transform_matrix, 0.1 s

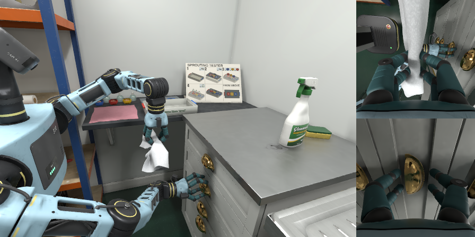R 656 18 658, 100 0 -10, 10 0 100, 54, tips 19 -35 131, 19 35 131, -19 35 131, -19 -35 131. L 450 55 902, -1 7 -100, 100 6 0, 3, tips 19 8 130, 19 -11 131, -19 -10 131, -19 7 131. Base. Camera 342 -547 1254, 29 88 -38, 95 -30 3
right matrix: 0.003 0.100 0.995 0.656 1.000 -0.002 -0.002 0.018 0.002 0.995 -0.100 0.658; gripper: 0.054; thumb: 0.019 -0.035 0.131; index: 0.019 0.035 0.131; middle: -0.019 0.035 0.131; ring: -0.019 -0.035 0.131
left matrix: -0.060 0.998 -0.007 0.450 0.996 0.061 0.065 0.055 0.066 -0.003 -0.998 0.902; gripper: 0.003; thumb: 0.019 0.008 0.130; index: 0.019 -0.011 0.131; middle: -0.019 -0.010 0.131; ring: -0.019 0.007 0.131
base: 0.000 0.000 0.000

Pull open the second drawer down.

right matrix: 0.002 0.101 0.995 0.656 1.000 -0.002 -0.001 0.018 0.002 0.995 -0.101 0.658; gripper: 0.044; thumb: 0.019 -0.030 0.131; index: 0.019 0.030 0.131; middle: -0.019 0.030 0.131; ring: -0.019 -0.030 0.131
left matrix: -0.060 0.998 -0.007 0.450 0.996 0.061 0.065 0.055 0.066 -0.003 -0.998 0.903; gripper: 0.000; thumb: 0.019 -0.003 0.126; index: 0.019 0.007 0.123; middle: -0.019 0.007 0.123; ring: -0.019 -0.010 0.122
